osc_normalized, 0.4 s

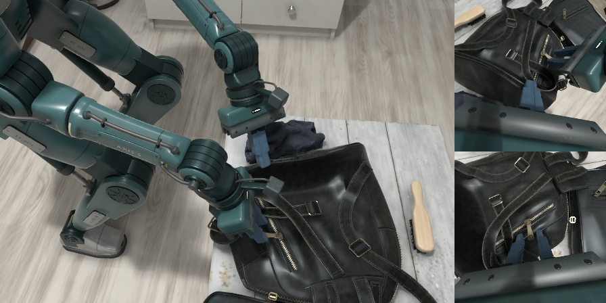R 455 -289 512, 47 -3 -88, 6 -100 7, 26. L 452 -172 566, 30 -45 -84, -84 -54 -1, 0. Camera 422 -627 1185, -5 60 -80, 100 9 0

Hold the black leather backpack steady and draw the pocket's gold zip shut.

[0.012, -0.001, -0.089, 0.000, 0.000, 0.000, 1.00, -0.001, -0.003, -0.049, 0.000, 0.000, 0.000, 1.00]
